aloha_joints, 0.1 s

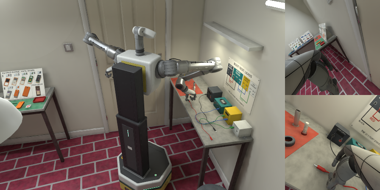R joints 71 52 -109 123 -143 91 -28, 436 -273 829, 3 -1 -100, 64 -77 3, 10, tips 17 32 122, 18 69 123, 7 47 80, -11 43 71. L joints 78 107 -117 142 -116 93 1, 204 499 982, 4 9 -100, 58 -81 -5, 15, tips 16 -29 122, 18 -73 124, 7 -47 80, -11 -43 71. Torso joints 791. Base. Camera -1066 -830 1894, 68 50 -53, 57 -82 -5
[1.369, 1.872, -2.035, 2.476, -2.021, 1.628, 0.019, 0.15, 0.016, -0.029, 0.122, 0.018, -0.073, 0.124, 0.007, -0.047, 0.080, -0.011, -0.043, 0.071, 1.245, 0.902, -1.894, 2.142, -2.491, 1.592, -0.484, 0.10, 0.017, 0.032, 0.122, 0.018, 0.069, 0.123, 0.007, 0.047, 0.080, -0.011, 0.043, 0.071, 0.791, 0.000, 0.000, 0.000]

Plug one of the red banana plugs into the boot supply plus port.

[1.369, 1.872, -2.035, 2.475, -2.021, 1.627, 0.018, 0.14, 0.016, -0.029, 0.123, 0.018, -0.074, 0.123, 0.007, -0.047, 0.080, -0.011, -0.044, 0.071, 1.240, 0.880, -1.887, 2.109, -2.486, 1.585, -0.491, 0.10, 0.016, 0.031, 0.122, 0.018, 0.069, 0.123, 0.006, 0.047, 0.080, -0.011, 0.043, 0.071, 0.791, 0.000, 0.000, 0.000]
